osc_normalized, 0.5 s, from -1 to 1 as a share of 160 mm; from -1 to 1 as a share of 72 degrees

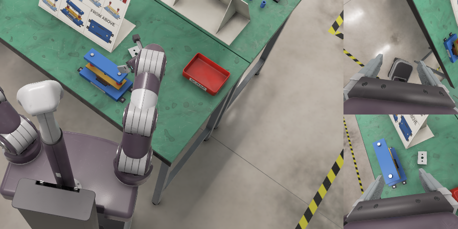R 527 -89 201, 36 43 -83, 77 -64 0, 94. L 315 475 193, 33 -18 -92, 23 -93 27, 94. Base. Camera -467 -239 1802, 45 -3 -89, 16 -98 11

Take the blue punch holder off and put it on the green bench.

[-0.002, 0.000, 0.001, 0.000, 0.000, 0.000, -1.00, -0.002, 0.000, 0.001, 0.000, 0.000, 0.000, -1.00, 0.054, -0.125, 0.150]
